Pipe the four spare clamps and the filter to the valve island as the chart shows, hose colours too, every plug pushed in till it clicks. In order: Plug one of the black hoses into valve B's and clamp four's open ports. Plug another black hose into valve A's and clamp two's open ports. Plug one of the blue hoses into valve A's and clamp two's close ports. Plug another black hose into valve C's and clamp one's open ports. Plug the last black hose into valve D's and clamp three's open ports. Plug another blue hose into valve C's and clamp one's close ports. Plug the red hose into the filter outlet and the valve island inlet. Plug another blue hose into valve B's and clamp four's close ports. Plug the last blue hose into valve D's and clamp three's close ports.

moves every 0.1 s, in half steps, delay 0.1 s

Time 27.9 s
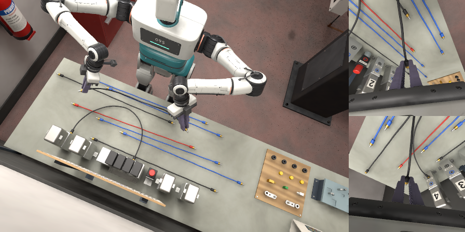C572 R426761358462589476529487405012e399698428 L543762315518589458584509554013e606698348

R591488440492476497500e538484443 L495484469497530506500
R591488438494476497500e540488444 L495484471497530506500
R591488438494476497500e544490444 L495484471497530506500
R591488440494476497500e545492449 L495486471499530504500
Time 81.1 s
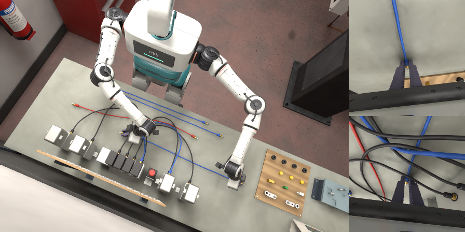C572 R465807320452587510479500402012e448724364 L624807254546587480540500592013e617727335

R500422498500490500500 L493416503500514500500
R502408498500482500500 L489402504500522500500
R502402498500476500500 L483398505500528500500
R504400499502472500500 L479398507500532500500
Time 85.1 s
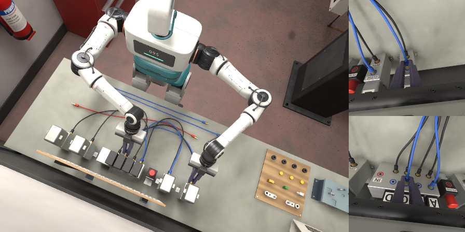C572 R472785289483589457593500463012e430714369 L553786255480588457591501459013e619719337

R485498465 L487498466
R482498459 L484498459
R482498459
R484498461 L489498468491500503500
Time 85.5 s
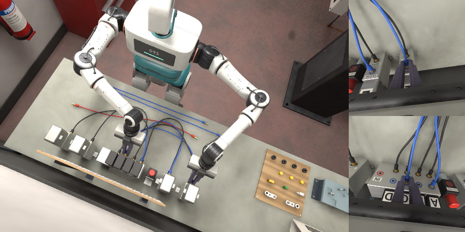C572 R472785289483590460593500463012e432715368 L553786254481589459592501460013e616719335

R487498469 L492498476
R491498480 L496498485
R494498487 L497498491
R497498493 L500498498
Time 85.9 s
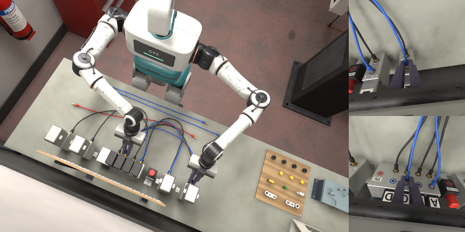C572 R472785289483589457593500463012e430714369 L553786254481588457592500460013e618719337

R497498495
hold
hold
L500498498498500500510
R498498498 L500498498498500500509
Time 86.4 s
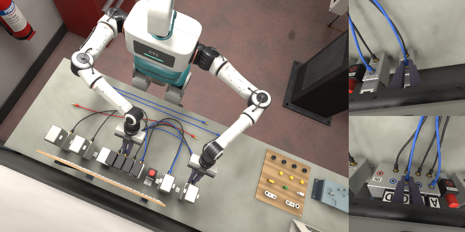C572 R472785289483588456593500463012e429714369 L553786254480588456591500460013e619719337

R498498498491500505500
R498500498485500508500
R495498491
R492496485
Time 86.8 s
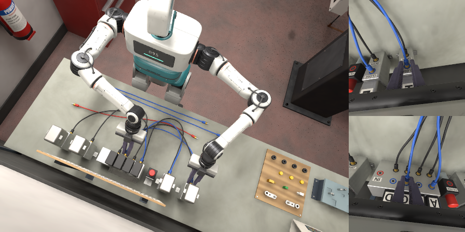C572 R472786289480585450593500463012e429713369 L553785254480587455591500460022e619719337

R488496474
R485496467
R485498469
R488498476
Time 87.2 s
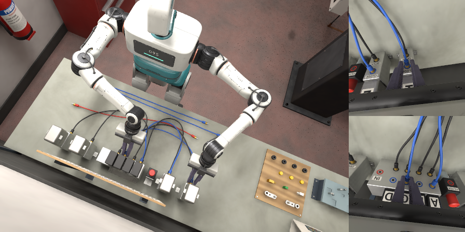C572 R472786288481586453593501463012e430714369 L553785255480587455591500460022e619719338

R494498487
R498498498e495486505
R500498500
hold
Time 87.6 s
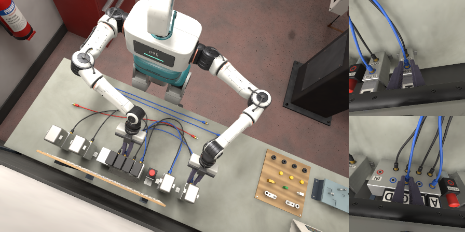C572 R472786288480585451593500463012e430712369 L553786254480587455591500460022e619719337

hold
hold
R500498500498500500510
R500498500498500500509
hold
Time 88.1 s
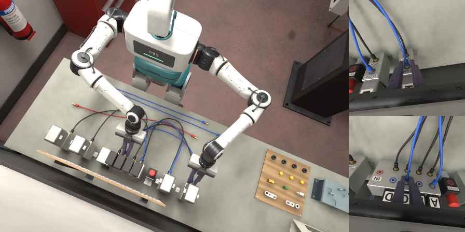C572 R472786288481585450593500463012e429712370 L553786254480587455592500460022e619719337

hold
R500496502 L502496502
R504480513 L504480511
R510462526 L511460522
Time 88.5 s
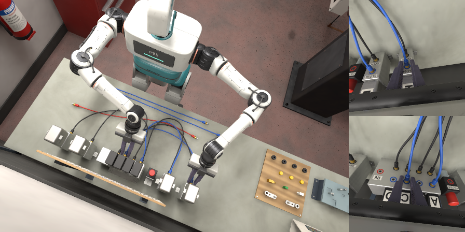C572 R472783289480584450593500463021e429711370 L554784255480587455591500460022e620719338

R512454540 L521450532
R509452546 L528452537
R505460543 L527460535
R504472535 L522472528
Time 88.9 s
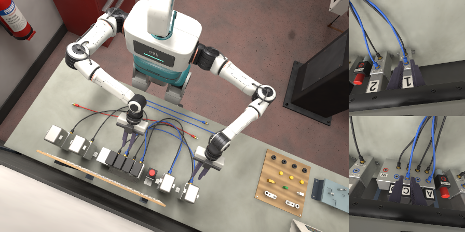C572 R474773298480584450593499463021e426704374 L559773263480587455591500460022e626720345

R503486521 L512484514
hold
hold
hold
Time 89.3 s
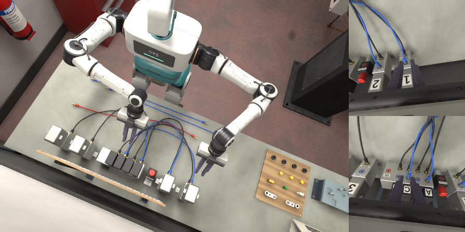C572 R474772301480584450593500463021e425703375 L560771264480587455591500460022e628720346

R500500500
hold
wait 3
B495500500
B484500500
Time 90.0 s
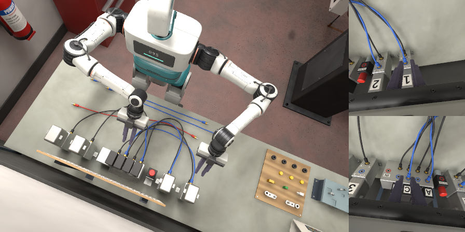C572 R474772301480584450593500463021e425703375 L560772265480587455591500460022e628720347

B468500500
B456500500
B450500500
B451500500
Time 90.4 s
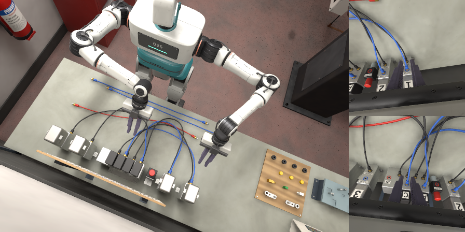C572 R481771318480584450593500463021e432703391 L567771281480587455591500460022e634720363

B460500500
B474500500
hold
R499504496
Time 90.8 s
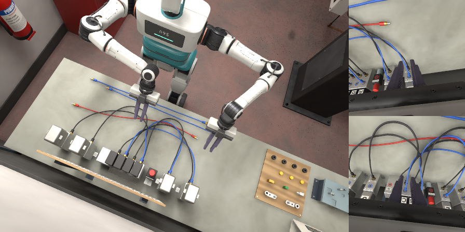C572 R486771330480584450593500463021e437703403 L572771293480587455591500460022e639720375

hold
hold
L501498504
hold
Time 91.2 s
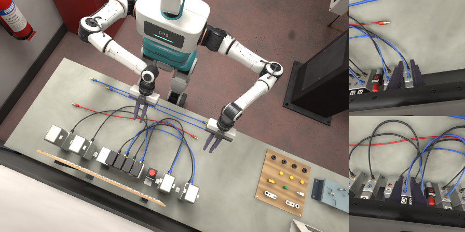C572 R486771329480584450593500463021e437703402 L572771292480587455591500460022e639720374

hold
hold
R496500501500502500500 L500500502500498500500
R472502510500514500500 L497504506500488500500
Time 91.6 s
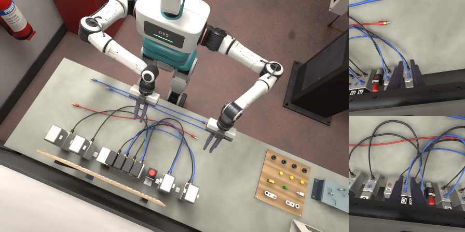C572 R486772329480584450593500462021e437703402 L572771292481587455592500460022e639720374

R444504517500526500500 L494508511500476500500
R427504523500534498500 L493512517500470500500
R421504526500536498500 L493512519500466500500
R423504526502538500500 L493514519500466500500
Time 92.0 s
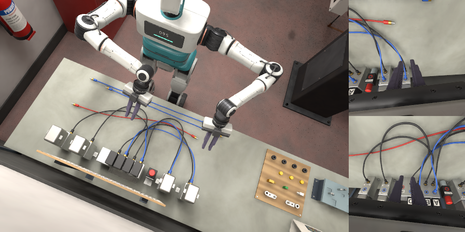C572 R471772333470585456581499442021e431702406 L570774296491587452598500481022e637719372

R423504526502538500500 L493514519500466500500
R421504526500538498500 L495514519500464500500
R421504528500538498500 L493512521500464500500
R422504528502538500500 L493512521500466500500
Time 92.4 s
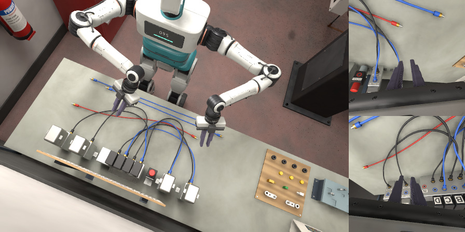C572 R453773339460585467561498421021e425702410 L569777300504587451600500508022e633717368

R423504526502538500500 L495512519500466500500
R423504526502538500500 L494514521500466500500e467482476
R424506528502538500500 L493514521500466500500
R424506528500538500500 L493512521500464500500
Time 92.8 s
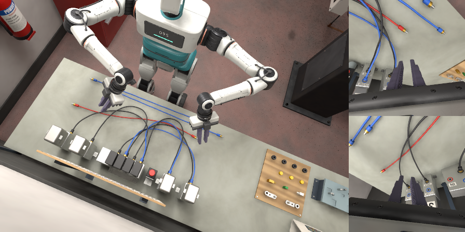C572 R436774345452586481535499406021e420704413 L567779305517587453594500534022e626714363

R424504528500538498500 L492514523502464500500
R424502528500538498500 L492512523500466500500
R424504528500538500500 L493512521500466500500
R426504529502538500500e486502514 L493512521500466500500
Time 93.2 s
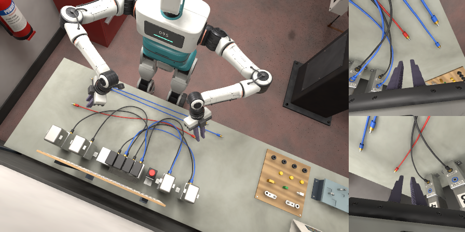C572 R419775351450586496506499400021e414706417 L566782310529587459582500558022e618713357

R427506527502538500500 L492514523500466500500
R427512527500538500500 L492514523500466500500
R431528527500534500500 L492516525500466500500
R448560520500526500500 L492532523500466500500
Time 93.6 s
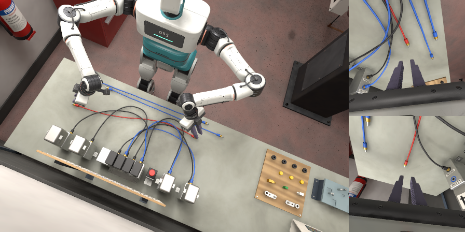C572 R403779357451587511478500402021e411708419 L564785315539587468563500577022e610713353

R468588511500516500500 L493548521500470500500
R485590504500508500500 L496562513502482500500
R496576501 L499562504502494500500
R502544500 L500538500
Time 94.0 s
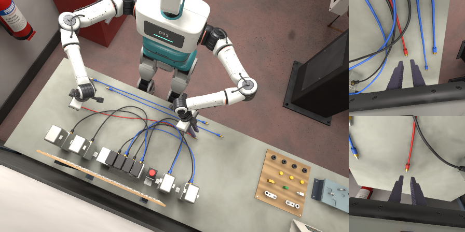C572 R399797359453587515470500405021e410718417 L563798318543587475551500586022e604719350

hold
hold
R500500500
L500500500
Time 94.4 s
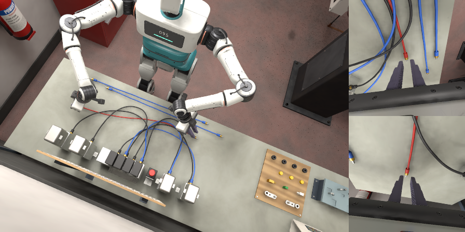C572 R399799358452587515470500405021e410718417 L563799318543587475551500586022e604719350

hold
hold
R498500498
hold
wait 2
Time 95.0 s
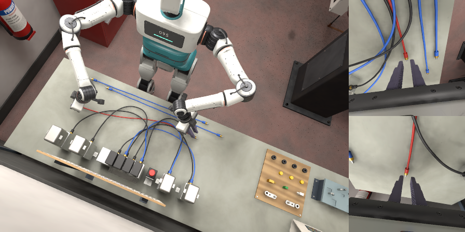C572 R399799358452587515470500405021e410719417 L563799318543587475551500586022e604719350

R499520504 L504520499498496500500e498500500
R499540508 L507540497498494500500
R497546506502502500500 L505546497500496500500
R498538502e505512493 L502540498
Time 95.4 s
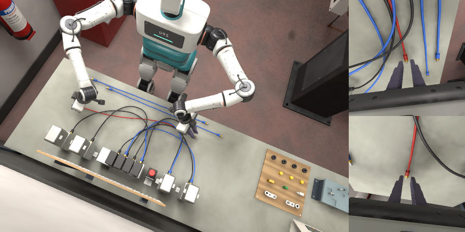C572 R398805359452587515470500405021e410722417 L564805317544586475549500587022e603722349

R500522500 L500524498
hold
hold
R500500500
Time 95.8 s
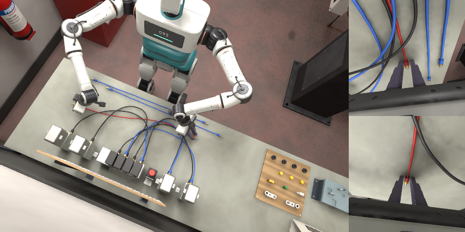C572 R398809359452586516469501405021e411723416 L564809317544586475549500587022e602723349

R500500500500500500479 L500500500500500500479
hold
hold
hold
hold
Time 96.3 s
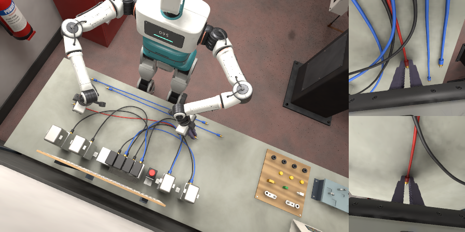C572 R398809359452586516469501405012e411723416 L564809317544586475549500587013e602723349

hold
R500494500 L500494500
R502464498500496500500 L498464500500502500500
R505428497498490500500 L496430497500508500500
R511406494498482500500 L492408497500518500500
R514398490502476500500 L491400494500524500500
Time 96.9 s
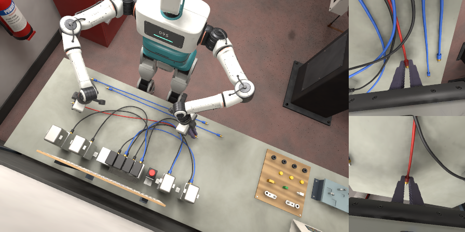C572 R399798359452587512475499403012e409716419 L563798317542587473553500585013e605717351

R518398487502472500500 L487398494500528500500
R523402483500468500500 L483400491500530498500
R534412479500466500500 L475410490500534498500
R545424475502466500500 L468422487500536500500
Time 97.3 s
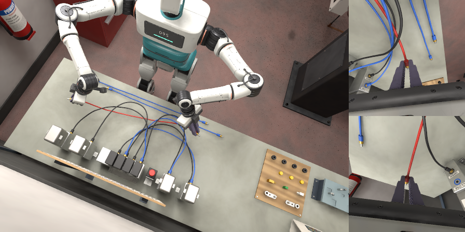C572 R404776355450587501498499400012e409705424 L559776315535587464571501571013e609709354

R554440468502464500500 L462440484502536500500
R560452465500464498500 L458454483500534500500
R567466462500464498500e522476489 L454464482500534500500
R571476461500464500500 L450472484500536500500e489484502
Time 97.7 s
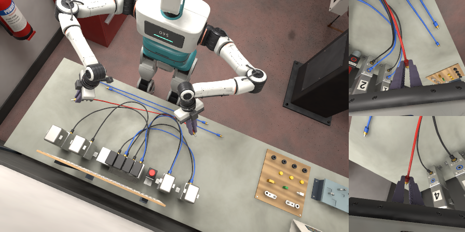C572 R416763348452587488525500403012e413700422 L551764312524587457587500549013e608705355

R575480460500464500500 L450480484500536500500
R577482460500464498500 L448482481500536502500
R575482460498464498500 L446482481500536502500
R575484460498464498500 L448484483500536500500
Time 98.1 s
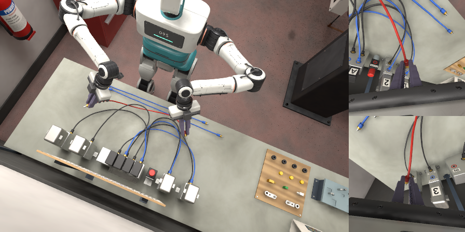C572 R433759340458587475551501414012e419697417 L539759308511587452597500523013e605703355

R577486460500464500500 L448486483500536500500
R575490460500464500500 L448490481500536502500
R570500455498462498500 L449502476500536502500
R563514451498462498500 L448518471500536502500
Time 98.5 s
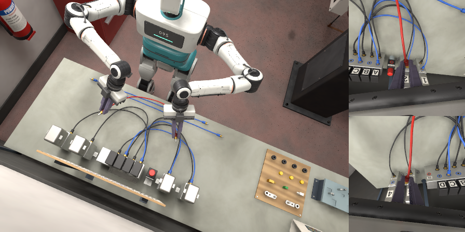C572 R450756331466587465573500432012e425698412 L528756304498587451600500495013e602704353

R546540445498466500500 L449542463500534500500
R528564442500470500500 L454564456500530500500
R507580444500476500500 L465580452500522502500
R490588448498480500500 L476588451500516502500e482540485
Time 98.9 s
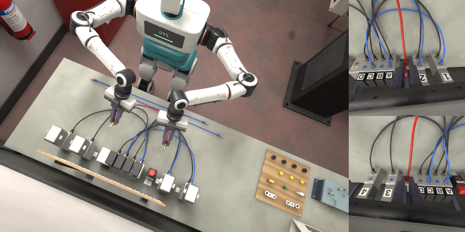C572 R459766319476587458588500452012e428706406 L517767295486588454596500471013e598711349

R482592450498484498500 L477590452500514502500e480538487
R478588450498488498500 L477586452498512502500
R477576452 L479574454
R478558458 L484556459
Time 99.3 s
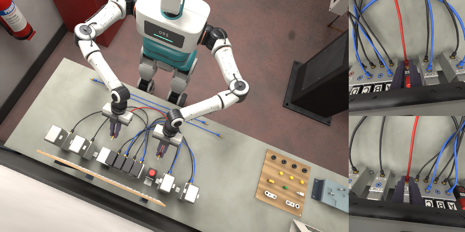C572 R456786308482588455592499462012e430718401 L512786284481587455592501462013e591720346

R486530475 L492530474500500500500
R493508493
R498500500500500502500
hold
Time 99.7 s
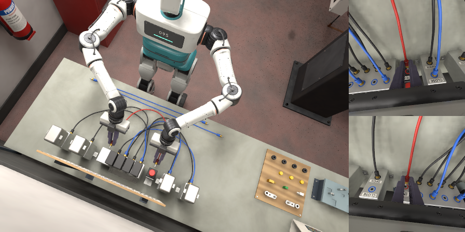C572 R453791303482587455592499462012e432721400 L511792279481587456592501462013e589722346

R500500500
hold
L500500500
hold
R500498500
hold
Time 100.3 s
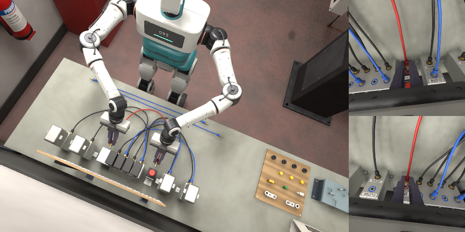C572 R453791303482587455592500462012e432721400 L511792279481587455592501462013e589722346

hold
hold
R497502493500498498500 L495500491
R494502487 L491500482
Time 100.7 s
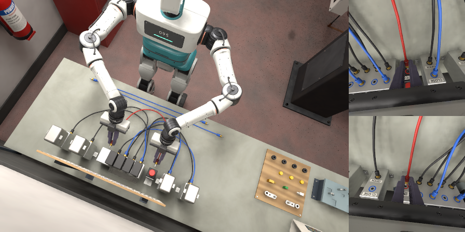C572 R453791302482587455593499462012e432721400 L511792279481587455592501462013e588722346

R494502485 L491500480
R494500485 L493500483
R493498483 L493498483
R491498480 L493500481498500500500
